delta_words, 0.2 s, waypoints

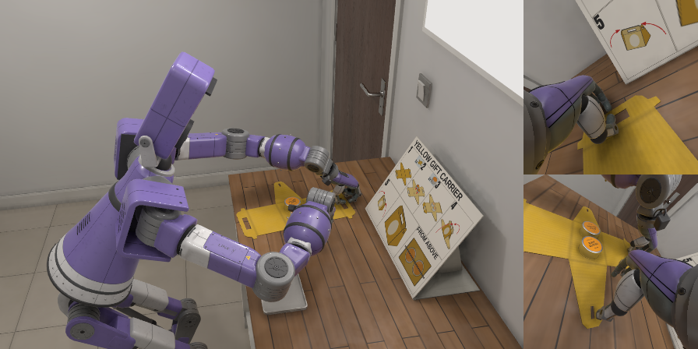R 137 1040 1275, 0 100 0, 25 0 97, 51, tips 15 2 124, 15 92 125, 6 44 74, -10 40 66. L 249 1070 1461, 2 100 1, -96 2 -27, 2, tips 17 -34 106, 18 -57 108, 6 -44 68, -10 -40 60. Base. Camera 1065, -2 54 84, 100 4 0

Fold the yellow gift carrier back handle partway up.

R right 0 open 1t500499500i500500500m500500501r500500500 L up 1 tipaway 0 close 2t501495497i501506497m500500497r500499498
